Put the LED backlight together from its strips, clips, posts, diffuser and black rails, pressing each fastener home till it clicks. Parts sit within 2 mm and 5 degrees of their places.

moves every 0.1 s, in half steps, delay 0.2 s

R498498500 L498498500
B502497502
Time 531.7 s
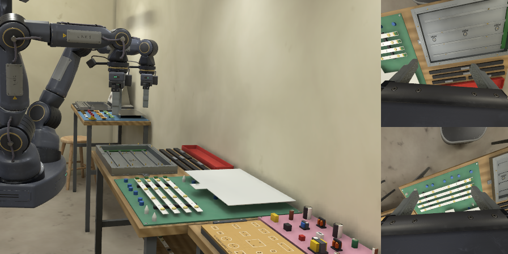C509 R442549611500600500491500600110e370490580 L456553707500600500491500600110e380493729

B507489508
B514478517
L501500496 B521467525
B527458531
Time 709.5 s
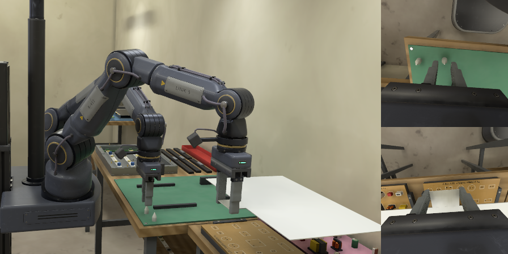C509 R525583490500600500465500594059e460509533 L473609567500600500466500594026e439521632

L500512502
L498524501
L498528501
L497528503
L498516501
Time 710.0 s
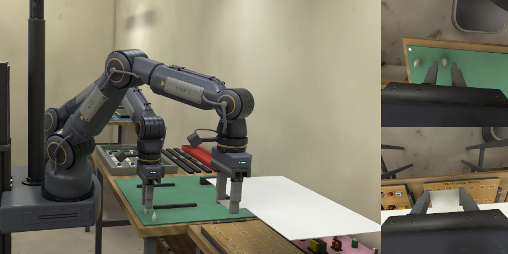C509 R525583490500600500465500594059e460510533 L473612567500600500466500594026e440522631

L498504501
hold
L498498501500500498474
hold
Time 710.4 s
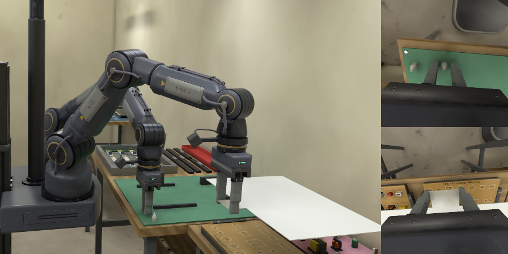C509 R525583490500600500465500594059e460509533 L473616568500600500466500594026e441523630

hold
hold
hold
hold
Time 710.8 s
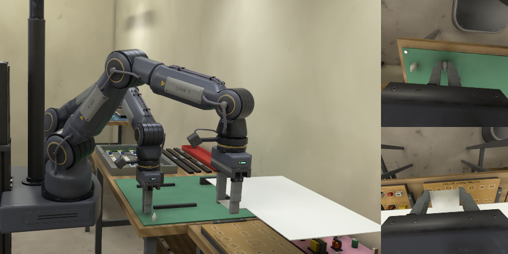C509 R525583490500600500465500594059e460509533 L473616568500600500466500594012e440523630

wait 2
L498492501
L498482501
L498468501
L497454503
L494438515
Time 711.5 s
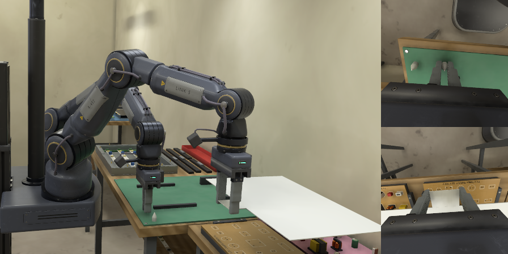C509 R525583490500600500465500594059e460510533 L473614568500600500466500594012e440522631

L490432535
L485450564
L480478592e490456576
L479494606
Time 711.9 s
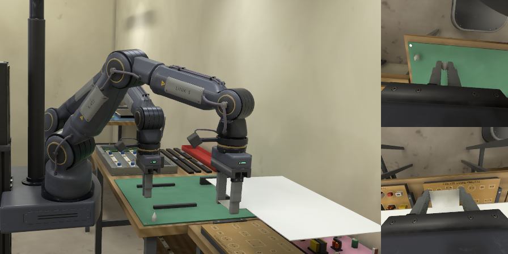C509 R525583490500600500465500594059e460510533 L473603571501600500466500594012e437516635

L479500606
L478502604
L478502604
L478500604
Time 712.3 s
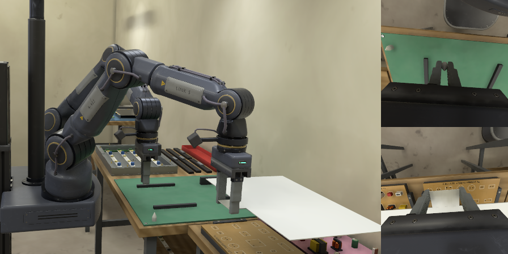C509 R525583490500600500465500594059e460510533 L469600592501600500466500594012e433506653

L478500604
L477502606
L479502606e466484572
L479502604
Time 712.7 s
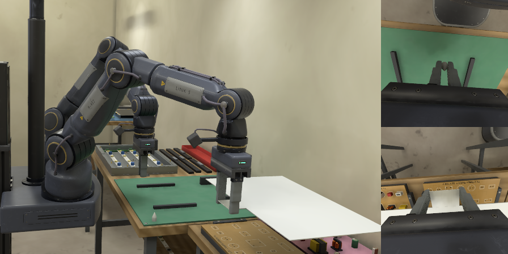C509 R525583490500600500465500594059e460510533 L464601614501600500466500594012e426499668

L477502606
L477502606
L477500606
L478500602
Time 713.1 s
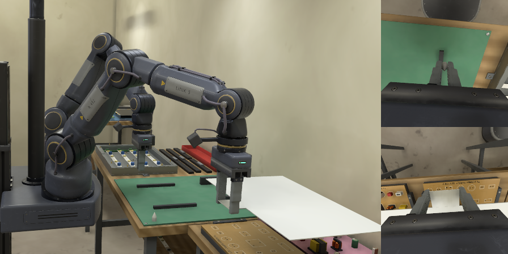C509 R525583490500600500465500594059e461510533 L460601637501600500466500594012e417496683

L479502604
L479502606
L478502604
L478502602
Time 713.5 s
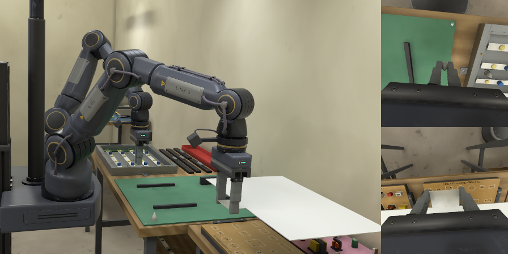C509 R525583490500600500465500594059e461510533 L456602660501600500466500594012e405494694

L478502604
L478502604
L479502604
L479502604
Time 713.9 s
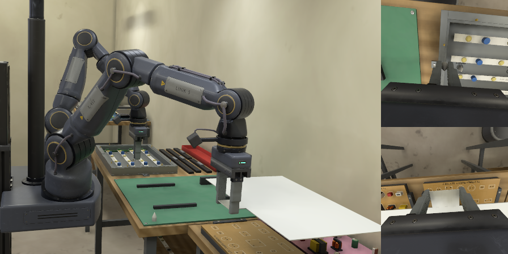C509 R525583490500600500465500594059e461510533 L452602682501600500466500594012e394493700

L477502606
L477502606
L478500604
L480500594
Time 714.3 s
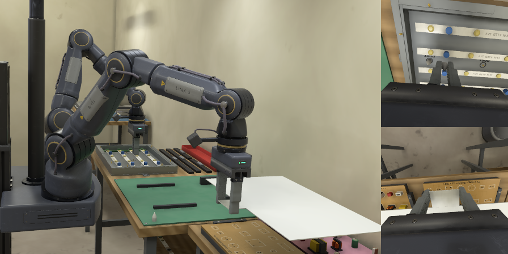C509 R525583490500600500465500594059e461510533 L447603705501600500466500594012e388493702

L482502584
L488502559
L491500537
L494500517
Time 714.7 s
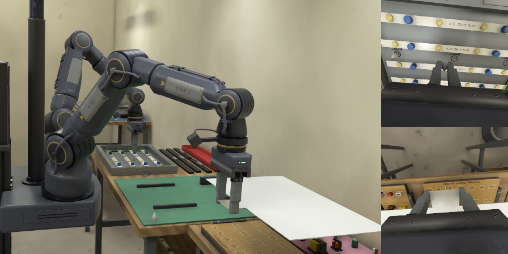C509 R525583490500600500465500594059e461510533 L444603723500600500466500594012e386495705

hold
hold
hold
hold
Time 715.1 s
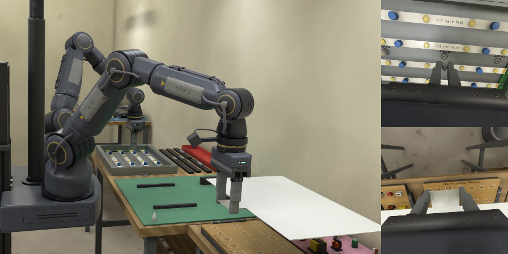C509 R525583490500600500465500594059e461510533 L442604730500600500466500594012e386495706

hold
L500498500
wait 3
L498512500
L498526500
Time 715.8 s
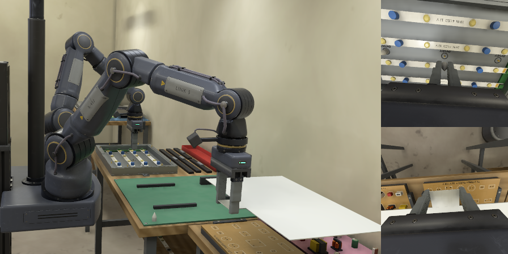C509 R525583490500600500465500594059e461510533 L443604730500600500466500594012e386495706

L498538501
L498542501
L496536499
L496524499e509512514
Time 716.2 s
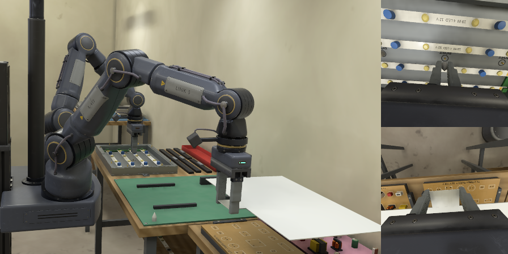C509 R525583490500600500465500594059e461510533 L443609730500600500466500594012e389497708

L498516501500500500500
L498512501
L498508500
hold
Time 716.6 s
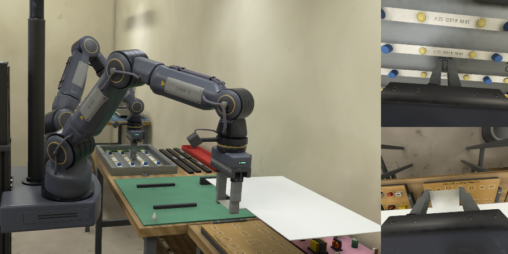C509 R525583490500600500465500594059e461510533 L442615730500600500466500594012e392499711

hold
L498502500500500500510
L498502500500500500507
hold
hold
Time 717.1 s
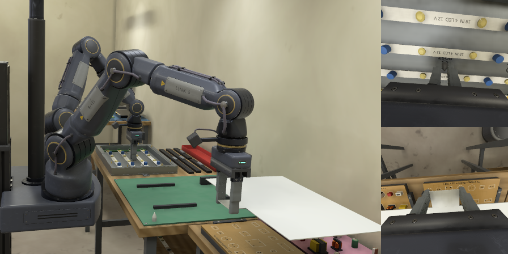C509 R525583490500600500465500594059e461510533 L442616730500600501466499594014e392499712

L498494501
L497484503
L497476503
L497468505
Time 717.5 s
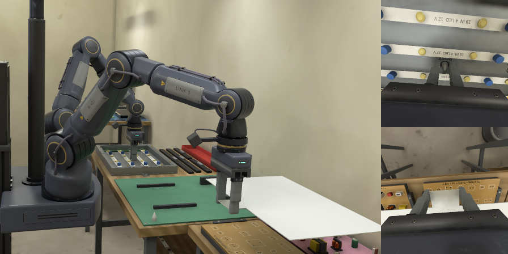C509 R525583490500600500465500594059e461510533 L442615730500600500466500594019e392499712

L497470505
L498482501
hold
hold
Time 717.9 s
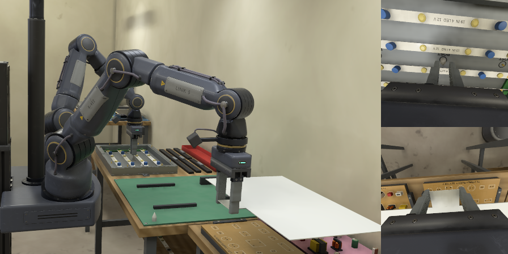C509 R525583490500600500465500594059e461510533 L442609731500600500466500594019e389497709

L498500501500500500481
hold
hold
hold
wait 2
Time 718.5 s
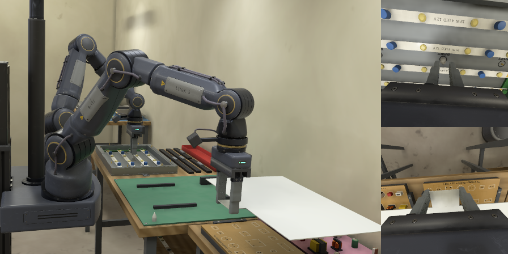C509 R525583490500600500465500594059e461510533 L442609731500600500466500594017e389497709

hold
L498504500
L498510500
hold
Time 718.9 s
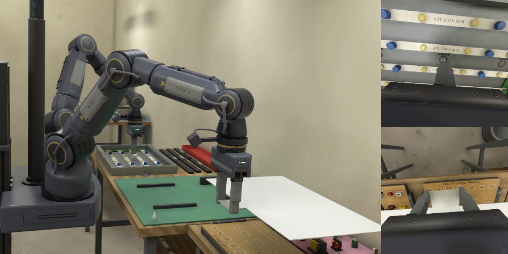C509 R525583490500600500465500594059e461510533 L442609731500600501466500594000e389497709

hold
hold
L498506501
L498510501
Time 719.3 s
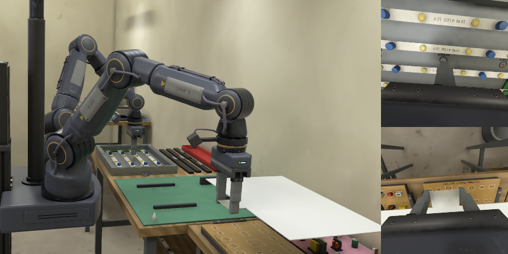C509 R525583490500600500465500594059e461510533 L442610731500600501466500594000e389497710

L496516501
L496520501
L496522499
L498524501
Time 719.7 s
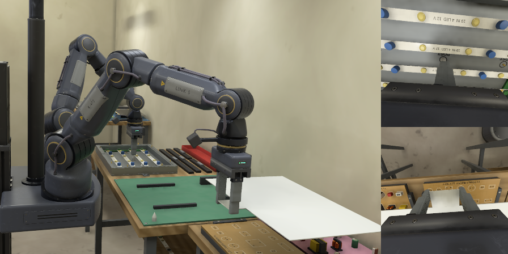C509 R525583490500600500465500594059e461510533 L442610731500600501466499594000e390498710

L496526501
hold
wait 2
L496506501
L497482497
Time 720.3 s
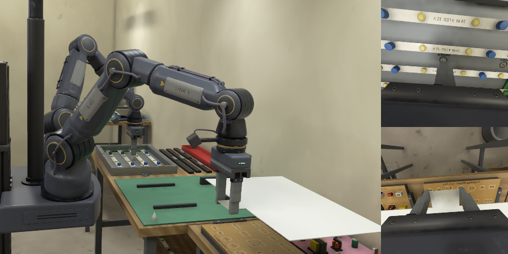C509 R525583490500600500465500594059e461510533 L442610731501600501466499594000e390498710

L503452480
L508430457500500500526
L514450425
L519484404
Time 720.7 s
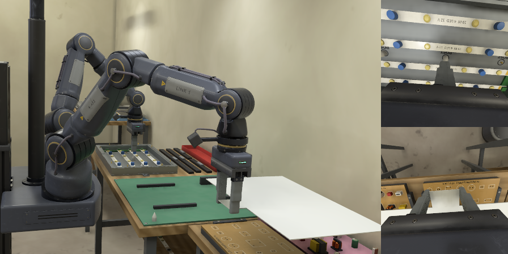C509 R525583491500600500465500594059e461510533 L443604728500600500466500594000e387496707

L521500394
L521502394
L521502396
L521502392
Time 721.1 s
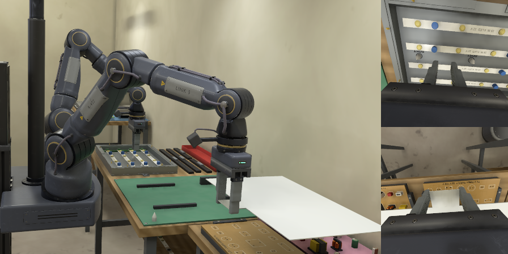C509 R525583490500600500465500594059e461510533 L447600707500600501466499594026e385493702

L522502390
L521502394
L521502394
L521502396
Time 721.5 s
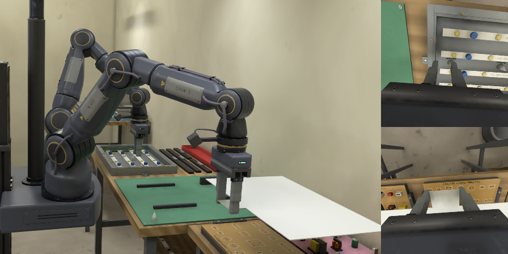C509 R525583490500600500465500594059e461510533 L453600683500600501466499594026e392493700

L521502394
L521502394e562510472
L521502392
L521502396
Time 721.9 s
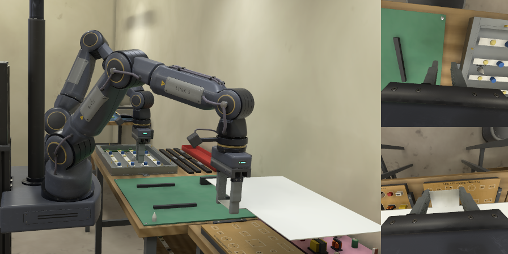C509 R525583490500600500465500594059e461510533 L457601660500600501466499594026e404494695

L521500392
L521500394
L521502394
L521502396
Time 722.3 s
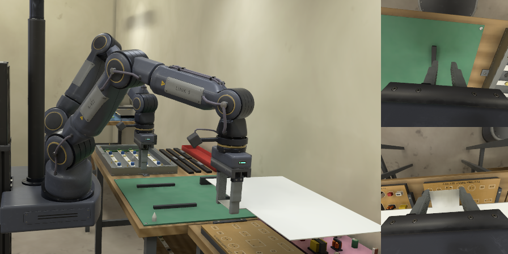C509 R525583490500600500465500594059e460510533 L462601640500600501466499594026e418496685

L521502394
L521500394e545528431
L521500396e541532430
L521502392e535536422
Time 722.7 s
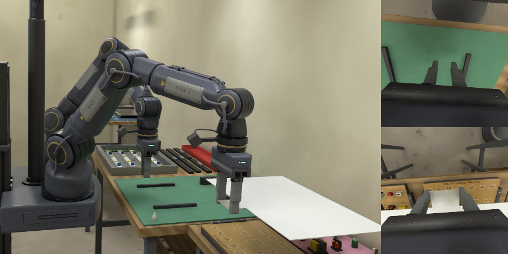C509 R525583490500600500465500594059e460510533 L468602613499600501466499594026e428501669

L521502394e530538419
L521500396e525542420
L521500394
L521502394
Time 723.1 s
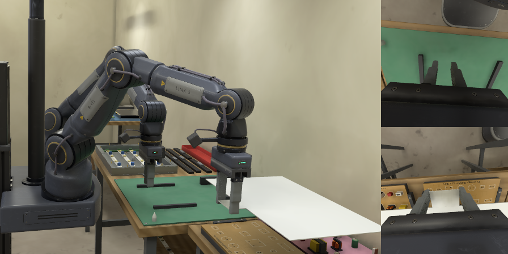C509 R525583490500600500465500594059e460510533 L473602590499600501466499594026e436508653

L521502394
L522502398
L519510410
L516520424
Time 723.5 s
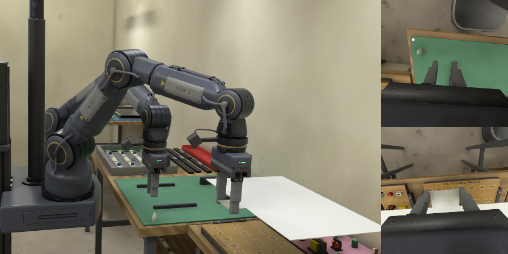C509 R525583490500600500465500594059e460509533 L477603567499600501466499594026e440520633

L509526455
L502526484
L500516500
hold
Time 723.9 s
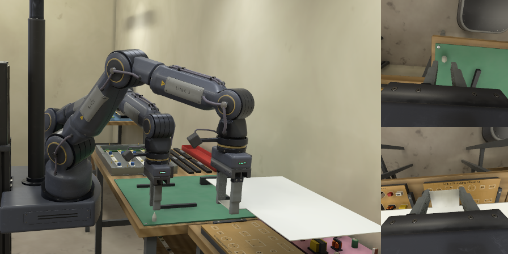C509 R525583490500600500465500594059e460509533 L480608553499600501466499594026e439534618

hold
hold
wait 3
L497496503
hold
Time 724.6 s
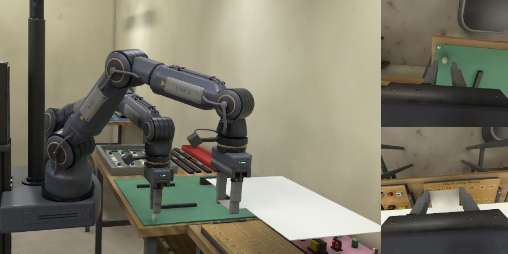C509 R525583490500600500465500594059e460509533 L481609553500600500466500594026e440534618

L498498501
hold
L496500501
L498512501
L498524501
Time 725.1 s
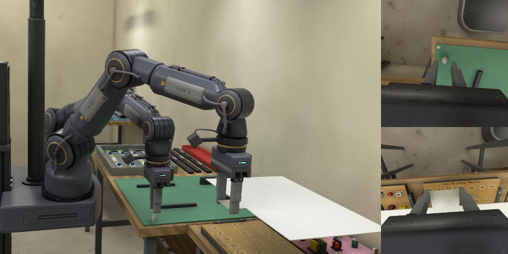C509 R525583490500600500465500594059e460509533 L481609553500600500466500594026e440534618

L498530501
L498528501
L497518503
hold
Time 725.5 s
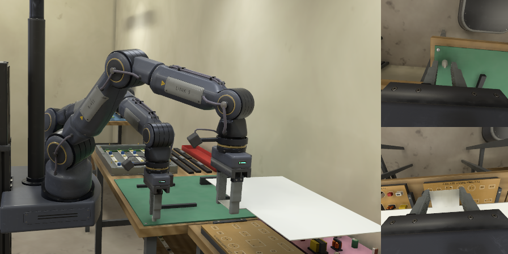C509 R525583490500600500465500594059e460509533 L481614553500600500466500594026e440536618

hold
L498496500500500500474
hold
hold
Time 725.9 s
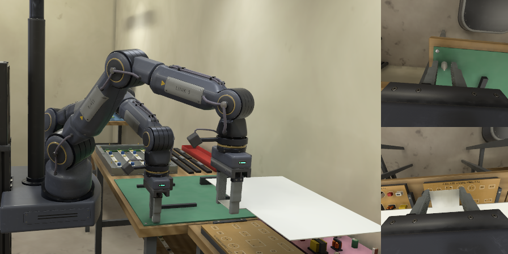C509 R525583490500600500465500594059e460509533 L481616554500600500466500594026e441536618

hold
hold
hold
hold
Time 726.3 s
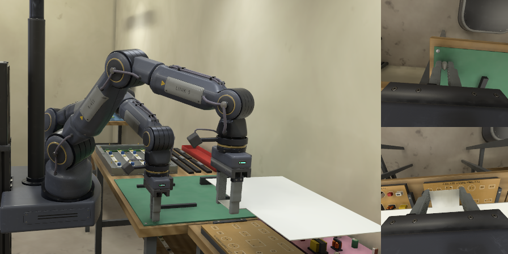C509 R525583490500600500465500594059e460509533 L481616553500600500466500594013e441537618

hold
L498492501
L498482501
L496468501
L495456505
L494440517
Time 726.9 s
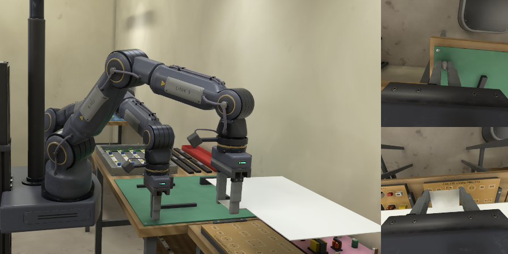C509 R525583490500600500465500594059e460509533 L481614553500600500466500594012e440536618

L489430537e499452541
L482448568
L476478593
L473494607
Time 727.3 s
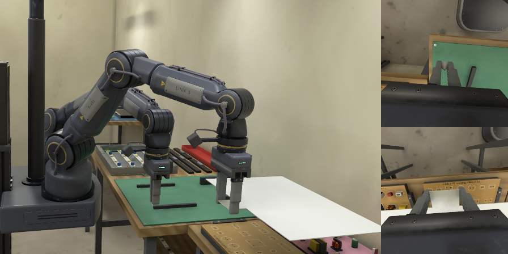C509 R525583490500600500465500594059e460509533 L480604556500600500466500594012e439528623

L473498607500500500500
L472500609
L471502604
L471502606
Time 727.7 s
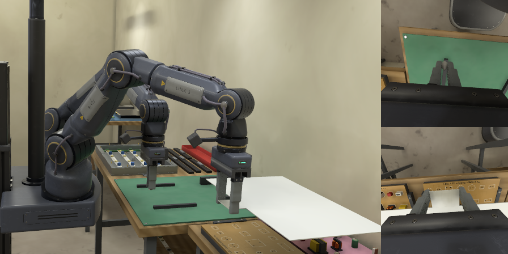C509 R525583490500600500465500594059e460510533 L475600578500600500466500594012e438513642

L473500607e477468581
L473500607e475472580
L473500607
L473500605
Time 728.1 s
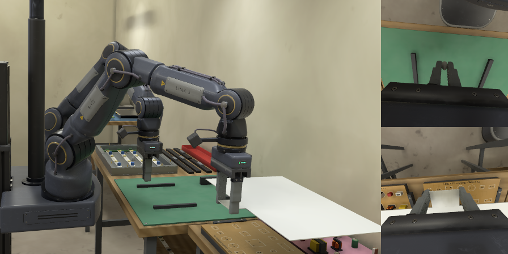C509 R525583490500600500465500594059e460510533 L469600601500600500466500594012e432504660

L473502607
L470502608
L473500607
L473500605
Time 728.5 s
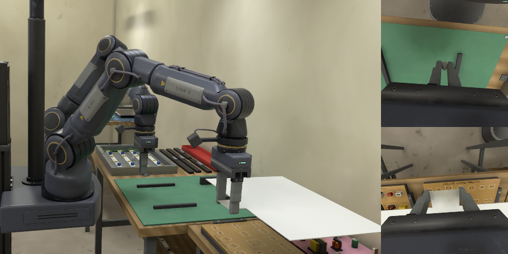C509 R525583490500600500465500594059e460510533 L464601624500600500466500594012e424498676

L473502607
L473502607
L473500605
L473500605
